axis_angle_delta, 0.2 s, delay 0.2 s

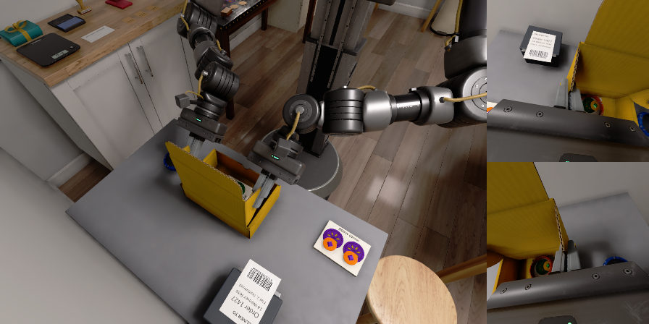R 682 -69 136, 78 3 -62, 4 -100 0, 2. L 683 133 144, 78 -3 -62, -4 -100 0, 2. Base. Camera 895 260 640, -47 -34 -82, -57 82 -2

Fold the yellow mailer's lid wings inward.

right position: 0.0 0.4 0.1; rotation: 0.00 0.00 -1.00 4.5; gripper: 0.0
left position: 0.0 -0.5 0.0; rotation: 0.00 0.00 1.00 4.5; gripper: 0.0
base: 0.0 0.0 0.0
